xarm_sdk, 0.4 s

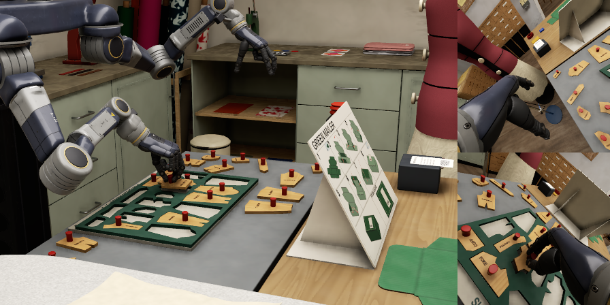R 356 81 52, 9 11 -99, 92 37 13, 7, tips 15 34 125, 24 55 126, 6 57 126, -10 40 63, -21 39 57. L 458 502 289, 0 0 -100, -100 0 0, 96, tips 15 12 123, 23 -106 124, 6 -106 125, -10 -40 66, -21 -39 60. Base. Camera 1099 -1389 612, -35 89 -29, 93 36 -1
right.set_servo_cartesian([355.7, 80.8, 51.9, 172.6, -4.0, 112.5])
right.set_gripper_position(62)
right.move_thumb(15.5, 34.3, 124.9)
right.move_index(23.9, 55.2, 126.2)
right.move_middle(6.0, 57.4, 125.7)
right.move_ring(-9.5, 40.1, 62.9)
right.move_little(-21.3, 39.3, 56.7)
left.set_servo_cartesian([458.3, 502.1, 288.6, 179.9, -0.1, -90.0])
left.set_gripper_position(850)
left.move_thumb(15.1, 12.3, 123.0)
left.move_index(23.3, -105.5, 124.3)
left.move_middle(5.9, -106.1, 125.3)
left.move_ring(-9.7, -40.2, 66.3)
left.move_little(-21.4, -39.1, 59.8)
base.move(0.0, 0.0, 0.0)

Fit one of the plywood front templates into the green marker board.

right.set_servo_cartesian([356.1, 80.9, 47.2, 171.0, -4.2, 113.8])
right.set_gripper_position(0)
right.move_thumb(16.7, 38.0, 123.9)
right.move_index(23.4, 53.1, 125.5)
right.move_middle(6.0, 56.6, 125.0)
right.move_ring(-9.6, 40.2, 63.4)
right.move_little(-21.2, 39.3, 56.6)
left.set_servo_cartesian([458.3, 502.1, 288.5, 179.9, -0.1, -90.0])
left.move_thumb(15.0, 12.0, 123.1)
left.move_index(23.1, -105.6, 124.3)
left.move_middle(6.0, -106.2, 125.3)
left.move_ring(-9.8, -40.5, 66.4)
left.move_little(-21.3, -39.5, 60.7)
